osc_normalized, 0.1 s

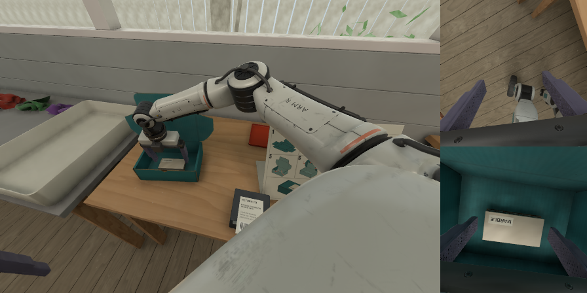R 597 -118 856, 14 -10 -98, -62 -78 -1, 124. L 350 270 971, 0 0 -100, 37 -93 0, 100. Base. Head -36 45. Camera 136 -48 1348, 57 -41 -71, -59 -81 0

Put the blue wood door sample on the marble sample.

[-0.006, -0.003, 0.112, 0.000, -0.002, -0.014, -0.94, 0.000, 0.000, 0.000, 0.000, 0.000, 0.000, -0.56, 0.000, 0.000, 0.000, 0.000, 0.000]
